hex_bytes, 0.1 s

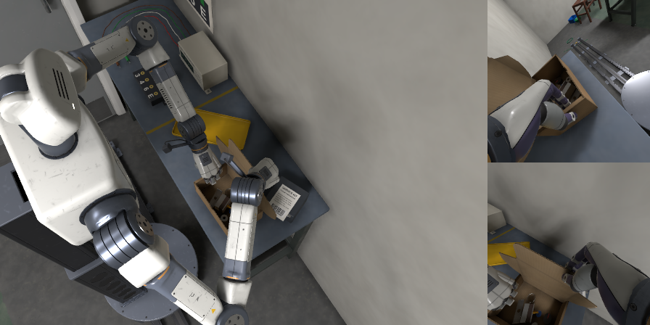R 53 1150 512, -21 94 27, 77 -2 64, 0, tips 15 39 124, 19 51 125, 4 51 124, -13 49 122, -28 49 110. L -114 1360 582, 0 100 0, -49 0 87, 3, tips 16 -35 124, 16 -54 125, 4 -54 125, -12 -52 122, -28 -52 110. Base. Camera 2230, 1 90 43, 100 -2 0

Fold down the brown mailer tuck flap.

7FE80280877F7F57DDFF4800800800800800800800800800800800800800800800800800800800800800FFF8008008008007ED80C800800800800800800800800800800800800
